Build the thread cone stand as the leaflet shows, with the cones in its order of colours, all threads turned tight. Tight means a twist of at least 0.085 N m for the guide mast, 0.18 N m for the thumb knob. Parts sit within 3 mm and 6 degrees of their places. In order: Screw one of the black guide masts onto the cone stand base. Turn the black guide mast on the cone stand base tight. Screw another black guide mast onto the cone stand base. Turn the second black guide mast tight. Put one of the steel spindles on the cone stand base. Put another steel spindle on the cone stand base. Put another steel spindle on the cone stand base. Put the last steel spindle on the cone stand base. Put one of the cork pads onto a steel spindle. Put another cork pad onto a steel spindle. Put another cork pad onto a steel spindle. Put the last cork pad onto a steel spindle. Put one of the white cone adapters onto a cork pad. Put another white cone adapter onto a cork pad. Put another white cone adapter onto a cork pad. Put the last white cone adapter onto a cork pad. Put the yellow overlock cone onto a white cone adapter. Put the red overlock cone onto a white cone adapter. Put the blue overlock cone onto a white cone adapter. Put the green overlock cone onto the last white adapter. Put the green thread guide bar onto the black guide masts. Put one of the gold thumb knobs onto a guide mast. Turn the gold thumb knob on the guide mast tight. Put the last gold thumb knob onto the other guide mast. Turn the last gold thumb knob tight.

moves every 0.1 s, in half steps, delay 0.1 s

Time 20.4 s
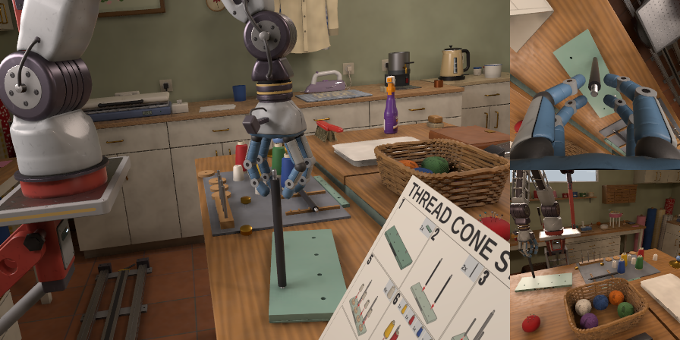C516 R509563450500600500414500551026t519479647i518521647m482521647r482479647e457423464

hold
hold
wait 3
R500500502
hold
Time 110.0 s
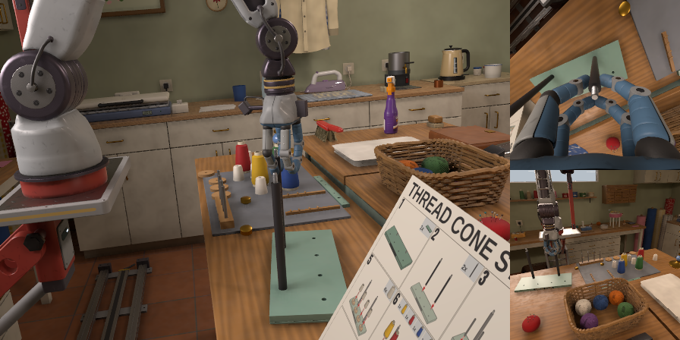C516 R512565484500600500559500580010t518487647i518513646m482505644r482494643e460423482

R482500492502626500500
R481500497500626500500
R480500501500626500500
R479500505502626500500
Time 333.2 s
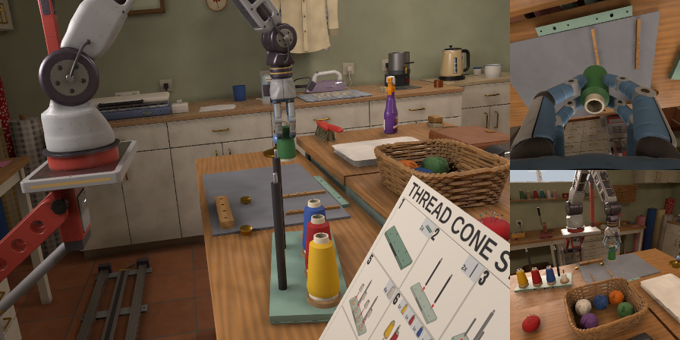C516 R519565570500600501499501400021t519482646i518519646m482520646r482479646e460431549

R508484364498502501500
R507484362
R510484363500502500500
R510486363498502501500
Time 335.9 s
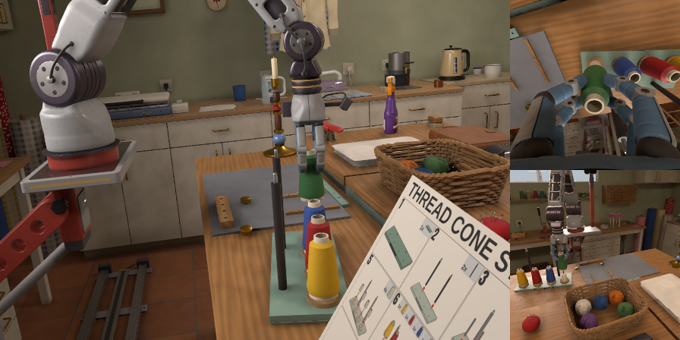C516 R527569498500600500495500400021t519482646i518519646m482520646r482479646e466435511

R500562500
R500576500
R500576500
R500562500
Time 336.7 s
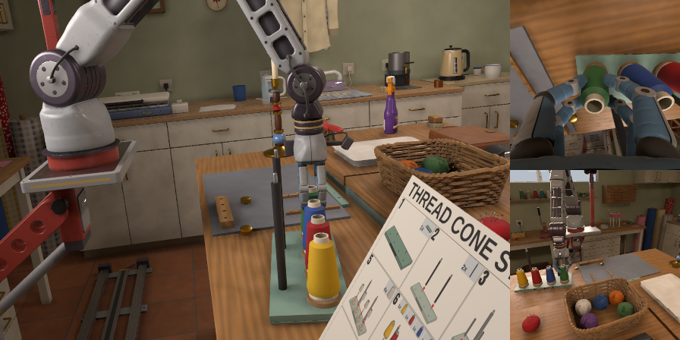C516 R527588497500600500495500400021t518482646i518519646m482520646r482479646e476446509

Ri501485495m501485494r501517494
Ri501485495m501485494r501517494
Ri501485495m501484494r501517494
R500500500t500505499i501492498m501492498r501509498
R500502500t500501500i500499500m500500501r500501500
Rt500499500i500501500m500501500r500499500
hold
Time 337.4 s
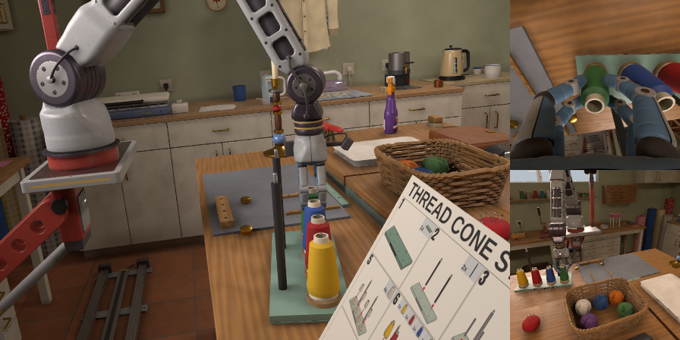C516 R527588497500600500495500400023t518481646i518521647m482522647r482478646e476446509

Rt500499499i500500499m500500499r500499499
Rt500499500i500501500m500501500r500499500
R500498500t500494500i500505500m500505500r500495500
R500494500t500489500i500510500m500510500r500490500
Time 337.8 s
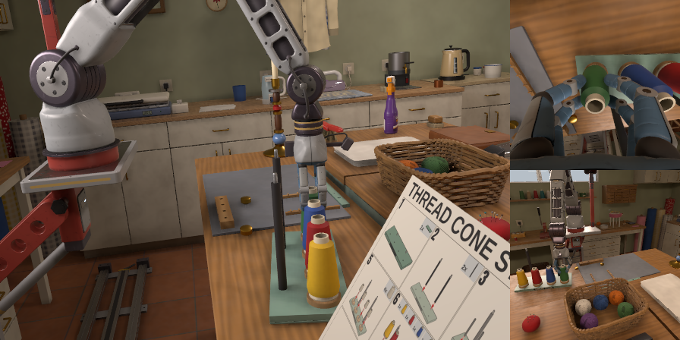C516 R527588497500600500495500400026t518479646i518522646m482523646r482477646e476446509

R500478500t500489500m500510500r500491500
R500454500t500494500i500506500m500505500r500496500
R500426500502496499500
R500408500500488500500
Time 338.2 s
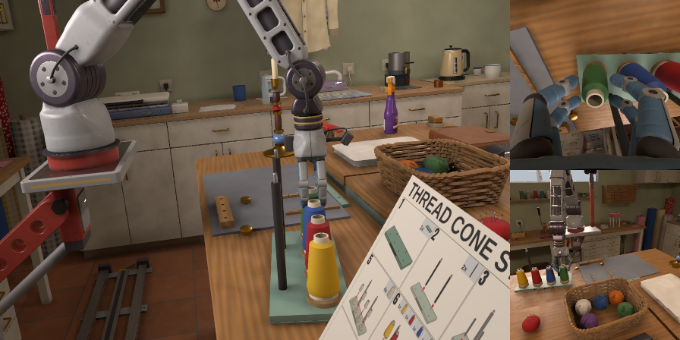C516 R527582497500600500495500400046t518468646i518531646m482532646r482468646e472441510

R499406498500472500500
R500422500500450500500
R502452508501428502500
R507482521501406502500
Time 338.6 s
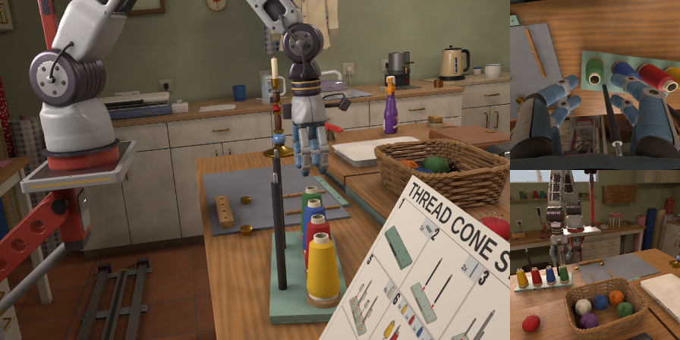C516 R527565497501600500520500402047t518468646i518531646m482532646r482469646e464433512

R517506541500392500500
R525524564500384500500
R533534587498382501500
R541540601500380500500
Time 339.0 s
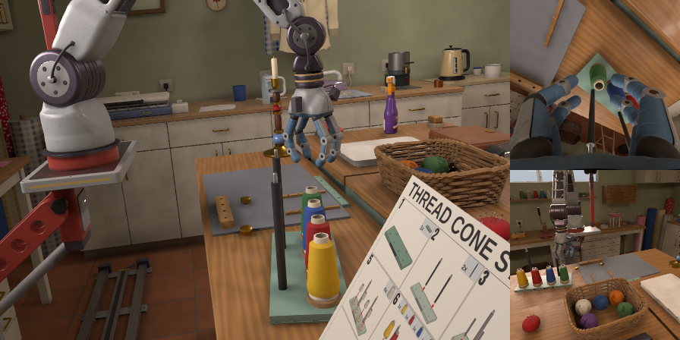C516 R531567507500600500582500442047t518468646i518531646m482532646r482469646e468436518

R543542611500380500500
R544546613500380500500
R544544615500380500500
R546544614500380500500
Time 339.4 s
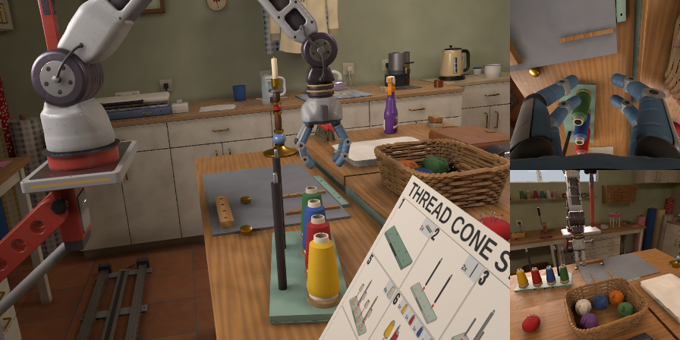C516 R539575529500600500598500522047t518468646i518531646m482532646r482469646e477444530

R547544616500380500500
R544546615500378500500
R544544613502380499500
R543544609502386499500
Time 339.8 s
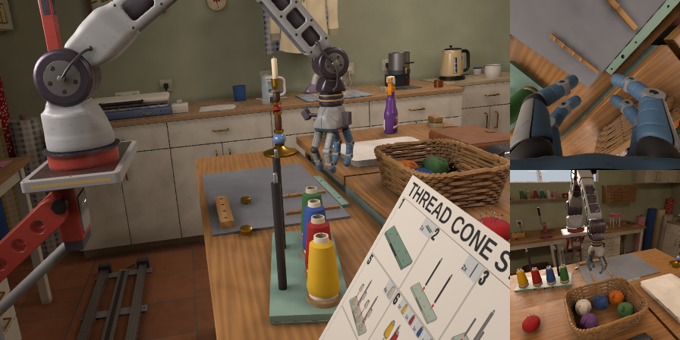C516 R549586555500600500539501592047t518468646i518531646m482532646r482469646e484456543

R536544592500402500500
R526542568500428500500
R517534541502456499500
R507522519502480499500
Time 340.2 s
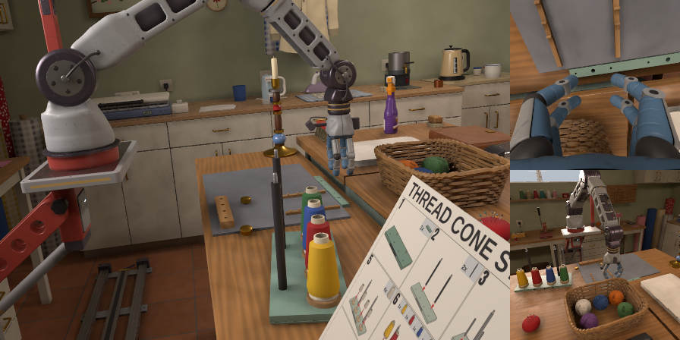C516 R555593569499600499489501599047t518468646i518531646m482532646r482469646e488467552

R502510506
R500504500
hold
hold
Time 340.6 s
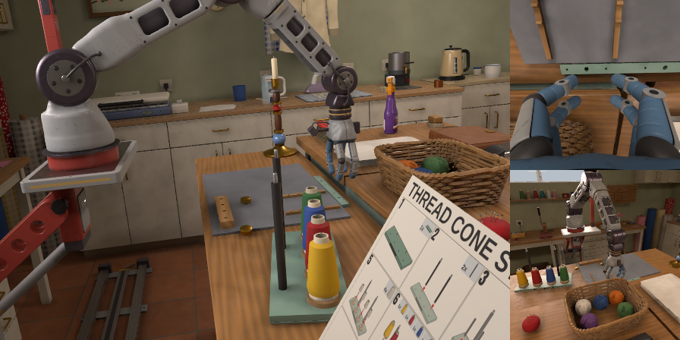C516 R555595571500600500484500599047t518468646i518531646m482532646r482469646e489468552

hold
R496502499499500502500t500502500i500497500m500497500r500503500
R494508500498500509500t500506500i500494500m500493500r500506500
R485518500497500519500t500509500i500490500m500490500r500509500
R481528499497500528500t500504500i500496500m500495500r500504500
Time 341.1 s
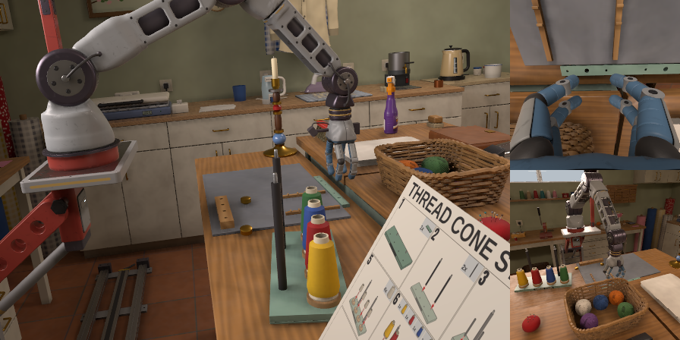C516 R554596570496600499484500599039t518472646i518528646m482528646r482472646e490471553

R477532498496500532500t500504500i500496500m500495500r500504500
R477532500494502533500t500501500m500498500
R480532501495502528500t500504499i500492498m500493498r500507498
R485532500496500524500t500501500i500498500m500499500r500501500
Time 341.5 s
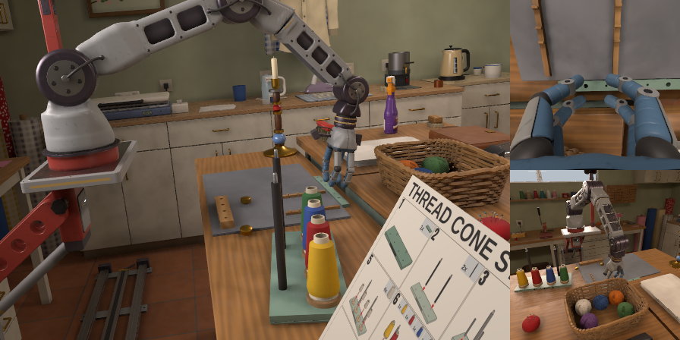C516 R549603570472596496485500599028t518478646i518521646m482521646r482478646e495484554

R491528498498500515500t500501500i500498500m500498500r500502500
R496524501t500505499i500493498m500493498r500507498
R498514501t500501501i500501501m500501501r500500501
R500508500t500502500i500497500m500496500r500503500
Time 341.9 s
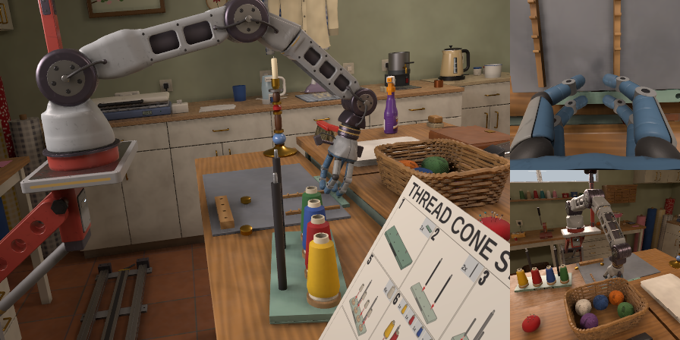C516 R547607570466594495485500599019t518481645i518516645m482516645r482483645e496491554

Rt500498501i500505501m500506502r500495502
Ri500503501m500506502r500494502
Rm500507502r500493502
Rm500508502
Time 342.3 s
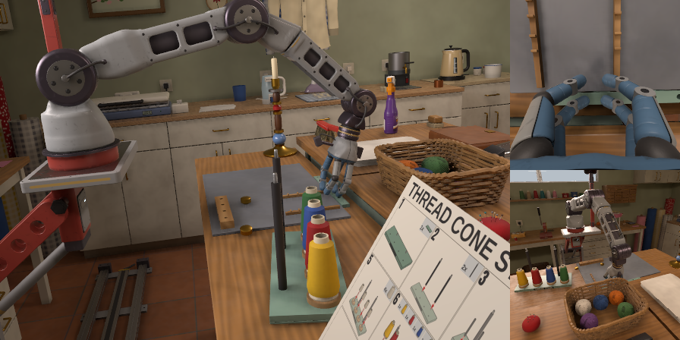C516 R547607570466594495485500599025t518480646i518520647m482517645r482482645e496490554

Ri500501500r500493502
Rm500509503r500499500
Rr500501500
R499504498m500510503
R501506496m500510504
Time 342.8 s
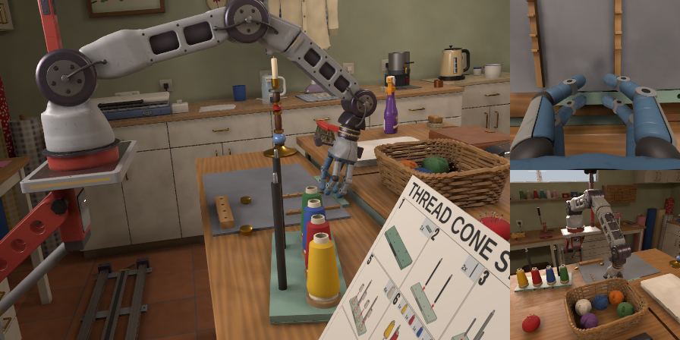C516 R547607570466594495485500599026t518479646i518521647m482518645r482478647e496490554

R501506487m500511504r500501500
R501506481
R503508470
R504510460
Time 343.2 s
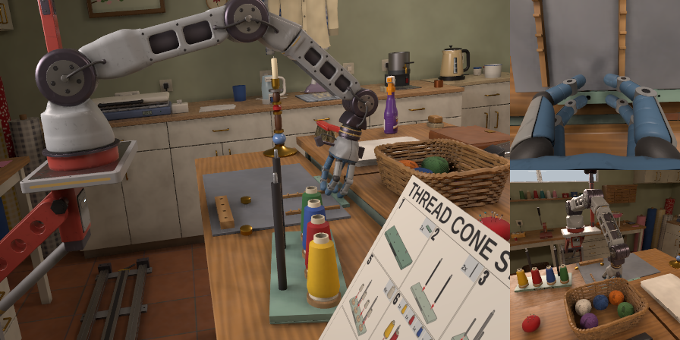C516 R548607567467594496485499599026t518479646i518521647m482528648r482479647e497490552

R506510445m500500501
R507512432m500492500
R510512425m500487499
R511512423m500484498
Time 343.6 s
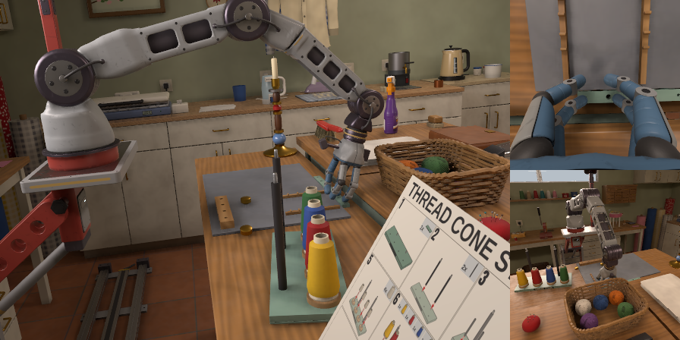C516 R550607555466594496485499599026t518479646i518521647m482533649r482479647e498489545

R511508425m500487498
R510506425m500486498
R510506425m500485497
R511506423496502501500m500484497
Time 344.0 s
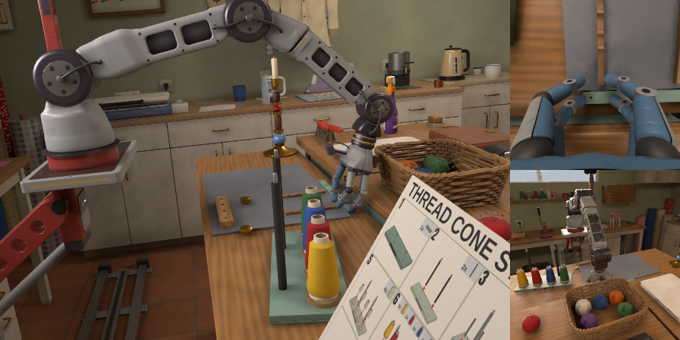C516 R552607541466594496485499599026t518479646i518521647m482529648r482477647e499490537

R511506423498504501500m500483496r500503499
R509506423498506501500m500483496
R507506424498508501500m500482495r500506498
R505506424498508501500m500482495r500507498
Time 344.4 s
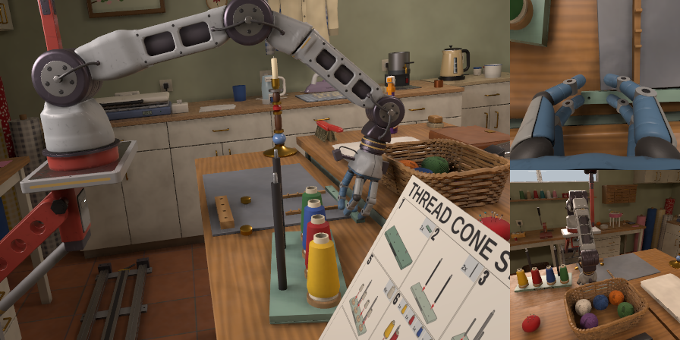C516 R554607527466594497489499599026t518479646i518521647m482526648r482474647e500492528

R500506421498510501500m500482495r500509498
R498504422498510501500m500481494r500510498
R496504422498512501500m500480494r500511498
R494506423498510501500r500512497
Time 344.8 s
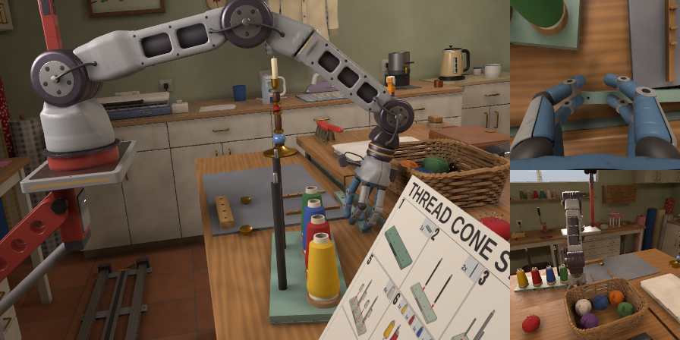C516 R555607512466594499495499600026t518479646i518521647m482525648r482473648e500493519

R491506424498510501500m500479493r500514497
R489506426500510500500r500515496
R487506427500510500500m500478492r500516496
R487506425498508501500m500477492r500517496
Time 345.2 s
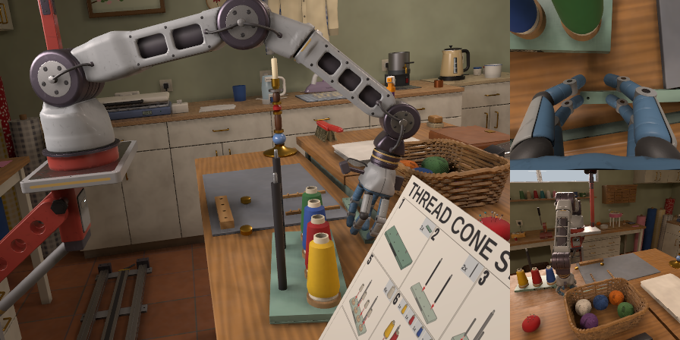C516 R553607498466594501502499600026t518479646i518521647m482525648r482473647e499493510

R487504425498506501500r500518495
R487504427498506501500m500476491r500519495
R488506437m500475491r500520494
R492506453m500474490r500521494
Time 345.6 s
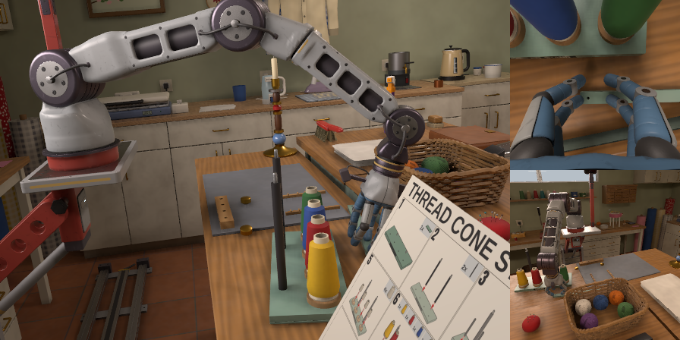C516 R551607484466594502506500600026t518479646i518521647m482525648r482473648e497494502

R495504466r500522493
R495504474m500473489r500523493
R495504483m500472489r500524493
Rm500471488r500525492
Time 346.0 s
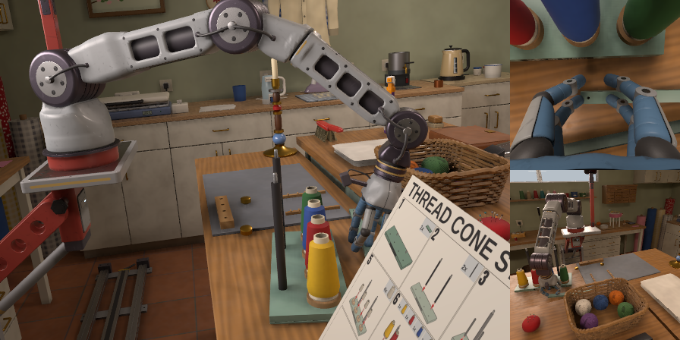C516 R550607479466594502506500600026t518479646i518521647m482525648r482474648e497494499

hold
Rm500470488r500527491
Rm500469487r500528490
Rt500497500i500502500m500471487r500526490
R500500500t500496500i500504500m500473488r500525490
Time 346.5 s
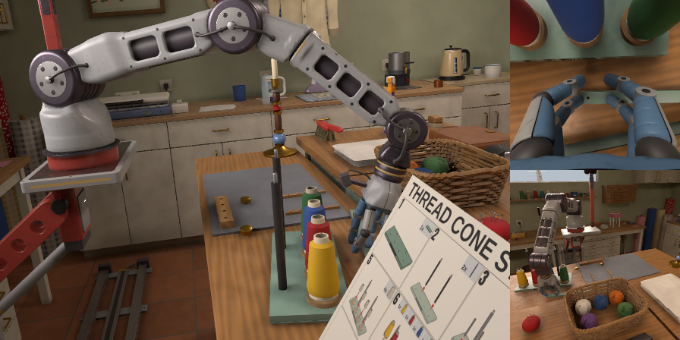C516 R550607479466594502506501600027t518479646i518521647m482525647r482473648e497494499

R501492502500502500500t500496500
R502478506498508499500m500473488r500526490
R503466512495518497500m500473487r500526489
R504470524490538492500r500527489
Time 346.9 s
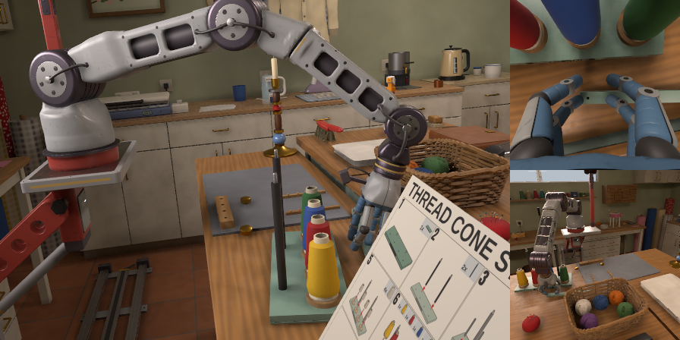C516 R550604480467594502512503599034t518475646i518525647m482525647r482473647e496491499

R505484536482558488500m500474487
R507492544479570485500
R510496547479578483500r500524491
R508500547483580482500m500511506r500489505
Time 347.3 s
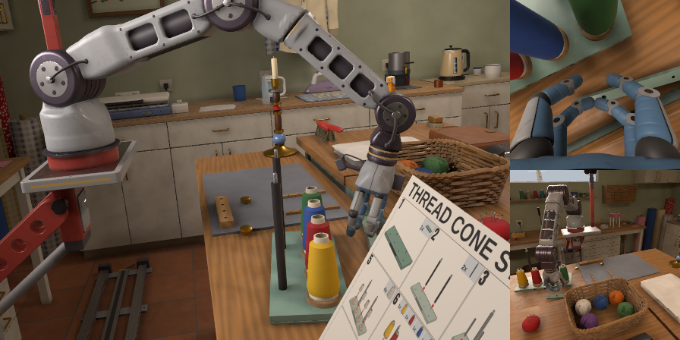C516 R552602488477597501554512583034t518475646i518525647m482505638r482493640e495481504

R508500547485580483500m500518508r500484506
R508498546487580483500m500518508r500484506
R508498547489580482500m500512504
R508498546492578484500
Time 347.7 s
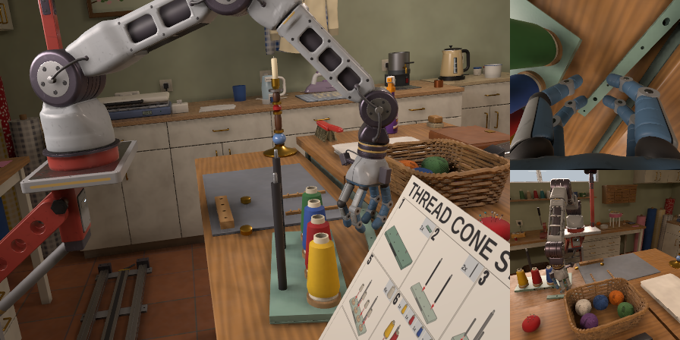C516 R554602497490599501591509540034t518475646i518525647m482523646r482477647e493474509

R509500543494572485500r500498500
R507500533496560486500
R505500526499544490500
R502500514500526494500
